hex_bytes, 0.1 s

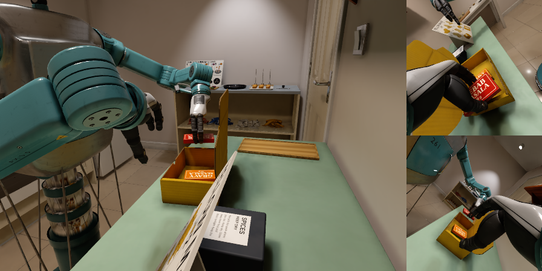R -112 154 436, 6 88 46, 10 -47 88, 69, tips 15 5 124, 21 89 125, 4 89 125. L -26 252 735, 0 100 0, -1 0 100, 50, tips 15 -11 125, 20 -75 125, 4 -75 126. Base. Camera 1162, -1 32 95, 100 3 0

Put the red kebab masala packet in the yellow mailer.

80080080080080080046A80080080080080080080080080083C6B27C5800800800A27800800800800800800800800800800800800
